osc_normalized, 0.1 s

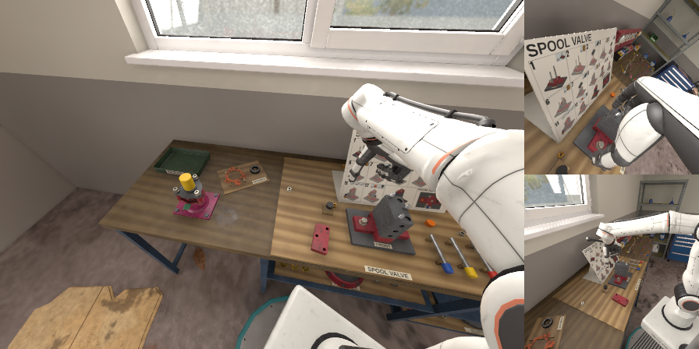R 556 127 244, 0 -3 -100, 58 -81 2, 73, tips 22 3 177, 22 131 178, 9 62 106, -14 57 94, -31 55 85. Base. Camera 6 203 687, 56 40 -73, 58 -82 0

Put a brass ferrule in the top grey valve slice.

[0.001, 0.012, -0.037, -0.019, 0.016, 0.109, 0.13, 0.000, 0.021, -0.001, 0.001, -0.034, 0.001, 0.000, 0.000, 0.000, 0.000, 0.000, 0.000, 0.000, 0.000, 0.000, 0.000, 0.000, 0.000]
